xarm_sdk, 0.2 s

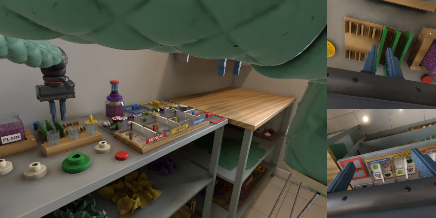R 410 -59 1110, 0 0 -100, 0 100 0, 110. L 824 381 913, 0 0 -100, 4 100 0, 18. Base. Camera 112 603 1164, 65 -71 -29, -72 -69 6
right.set_servo_cartesian([410.4, -58.7, 1109.7, -179.9, -0.1, -180.0])
right.set_gripper_position(850)
left.set_servo_cartesian([824.3, 381.3, 912.6, -179.9, 0.1, 177.8])
left.set_gripper_position(137)
base.move(0.0, 0.0, 0.0)

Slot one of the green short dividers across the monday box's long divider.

right.set_servo_cartesian([410.3, -58.6, 1109.8, -179.9, -0.1, -180.0])
left.set_servo_cartesian([824.6, 380.9, 896.9, -179.9, 0.1, 177.8])
